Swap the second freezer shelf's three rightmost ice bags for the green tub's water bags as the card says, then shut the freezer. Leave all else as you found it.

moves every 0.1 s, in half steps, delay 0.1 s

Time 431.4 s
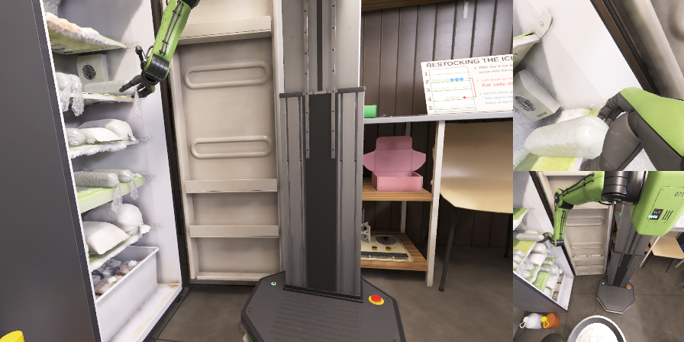C511 R377470535408536516517500599062t515508624i521585626m504585625r488547614e447392514

Rr501497499
hold
hold
R500496500
R500494500502500501500
R500494500
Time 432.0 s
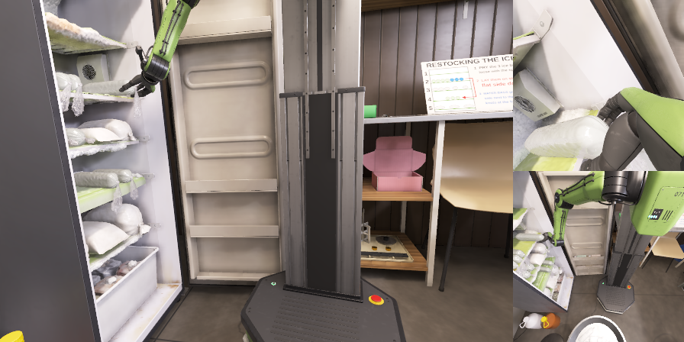C511 R377469535408535516517499599062t515508624i521585626m504585625r489544613e447392514

R500496500
hold
Rr500500499
hold
Rt501505500i500499500m500499500
Rt501509501i501494500m499497501
Rt500508501i502497501
Rt500507501i501497501
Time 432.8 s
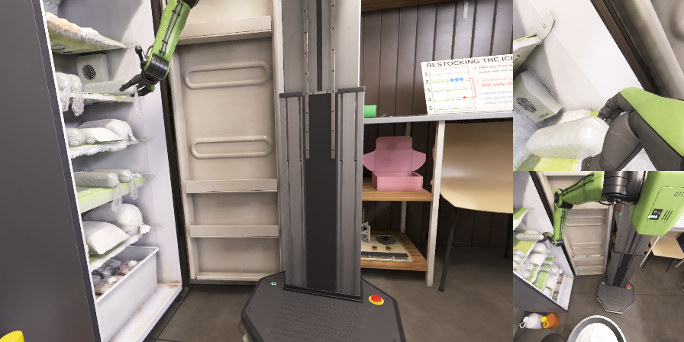C511 R377469535408535516517499599051t516516625i522582626m503583626r489544612e447392514

Rt500508500i500497501m500497501
Rt500510500i500496500
Rt499510500i500495500m500497501
Rt498510499i500495500m500496500
R501498504t499510499m500496500
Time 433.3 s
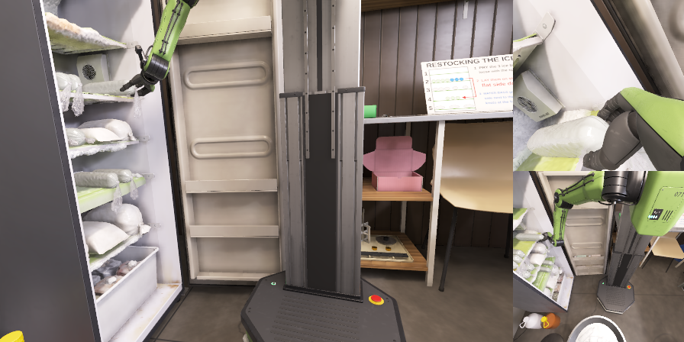C511 R377469534408535516517499599044t515519626i522577627m503579627r489545613e447391514

Rt499510499i499495499m500495499r500499500
Rm500496499
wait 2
R501498504
R501496504502500499500
R499494504
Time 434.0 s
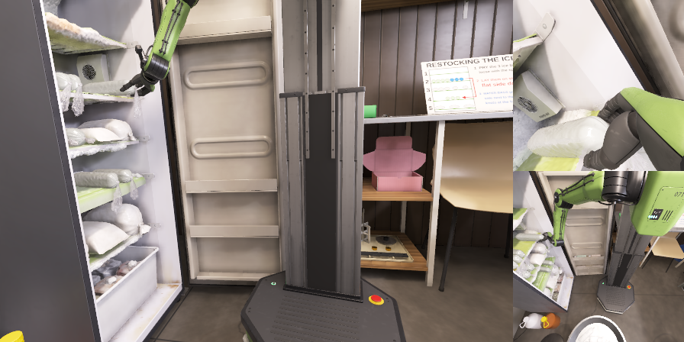C511 R377469534408535516516499599041t515519626i521576626m503574626r489545613e446391514

R499492504
R499490504502500501500
Rm501497501
R499488504
R497486505504500501500
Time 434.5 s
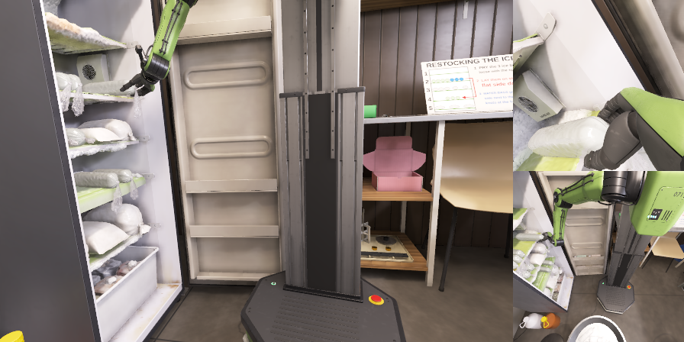C511 R377469534408535515516499599041t514519626i521576626m504574627r489545613e446391515

R498484507m500496500
R498482507505500503500
Rm500496499
hold
hold
R496480507
